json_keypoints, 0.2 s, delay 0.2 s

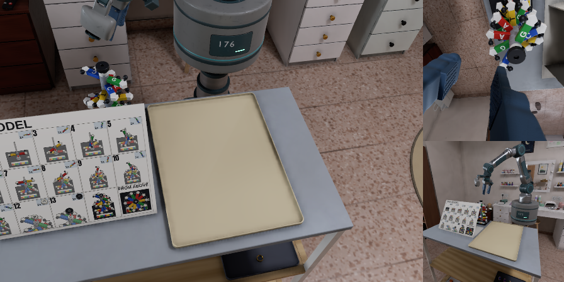R 389 -392 334, -16 -30 -94, 87 -49 0, 41. Base. Camera 1182 -360 962, -57 18 -80, 21 97 8
{"arm": {"points": [408.2, -355.5, 446.2, 361.9, -377.0, 333.4, 415.2, -406.6, 333.7]}, "base": [0.0, 0.0, 0.000]}

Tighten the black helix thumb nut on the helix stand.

{"arm": {"points": [398.7, -336.3, 454.1, 346.9, -365.5, 345.6, 400.2, -395.0, 345.2]}}
